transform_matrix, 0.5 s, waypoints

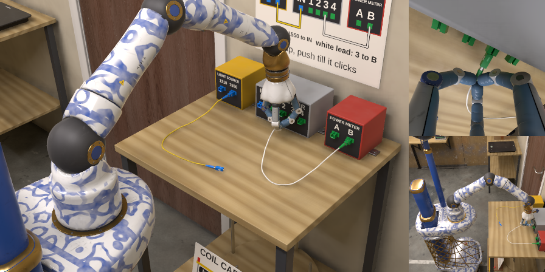R 626 -146 50, 4 -7 -100, -22 -97 6, 3, tips 0 -9 133, 7 6 133, -8 5 133. Base. Camera -520 -758 868, 67 51 -55, 58 -81 -4
matrix: 0.974 -0.222 0.038 0.626 -0.219 -0.973 -0.070 -0.146 0.053 0.060 -0.997 0.050; gripper: 0.003; thumb: 0.000 -0.009 0.133; index: 0.007 0.006 0.133; middle: -0.008 0.005 0.133
base: 0.000 0.000 0.000

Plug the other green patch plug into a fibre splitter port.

matrix: 0.959 -0.221 0.175 0.631 -0.208 -0.974 -0.094 -0.147 0.191 0.054 -0.980 0.050; gripper: 0.000; thumb: 0.000 -0.005 0.131; index: 0.004 0.002 0.130; middle: -0.005 0.003 0.131
